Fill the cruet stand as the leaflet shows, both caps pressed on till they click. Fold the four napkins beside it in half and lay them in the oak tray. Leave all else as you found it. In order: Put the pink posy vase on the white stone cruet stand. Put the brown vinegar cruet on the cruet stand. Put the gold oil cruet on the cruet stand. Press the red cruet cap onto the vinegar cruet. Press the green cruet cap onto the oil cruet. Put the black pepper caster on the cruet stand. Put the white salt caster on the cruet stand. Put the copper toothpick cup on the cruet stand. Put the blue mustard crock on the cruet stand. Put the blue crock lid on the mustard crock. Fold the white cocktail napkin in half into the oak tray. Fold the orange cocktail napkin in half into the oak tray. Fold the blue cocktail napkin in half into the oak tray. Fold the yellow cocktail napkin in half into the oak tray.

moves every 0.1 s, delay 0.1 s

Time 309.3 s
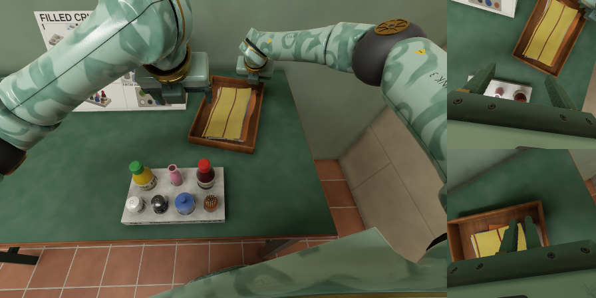C556 R529613404511586549598500478014e565542324 L479572332499591542600500502088e418553287 E485556

R500470480500500500540
R500470479499500500538
R499469478
R500471479
R500476483
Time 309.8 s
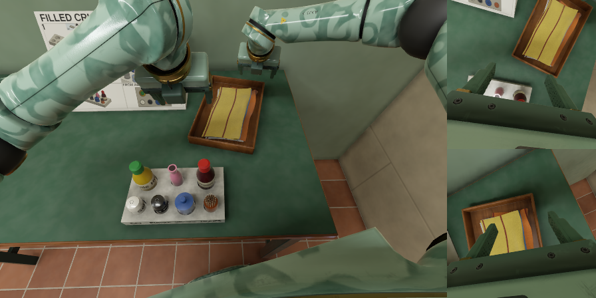C556 R528597393510587549598500479090e575528322 L479572332499591542600500502088e418553287 E485556

R500484489
R500491494
hold
hold
hold
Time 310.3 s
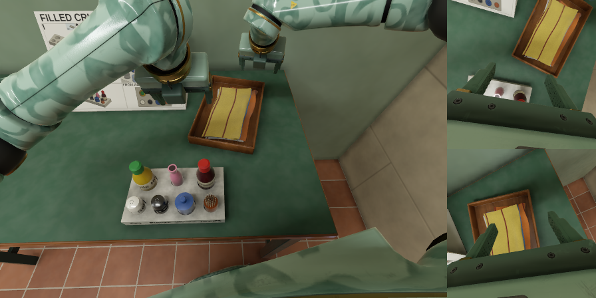C556 R528590388511587549598500478090e579523321 L479572332499591542600500502088e418553287 E485556

hold
hold
hold
hold
hold
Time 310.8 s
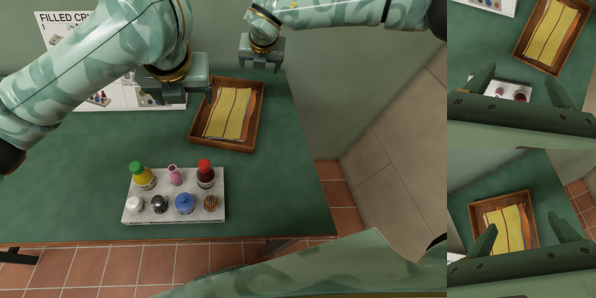C556 R528590388511587548598500478090e579523321 L480572332499591542600500502088e418553287 E485556

hold
hold
hold
hold
hold
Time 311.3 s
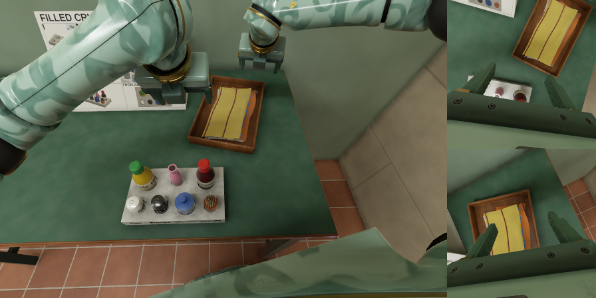C556 R528590388511587548598500478090e579523321 L480572332499591542600500502088e418553287 E485556

done
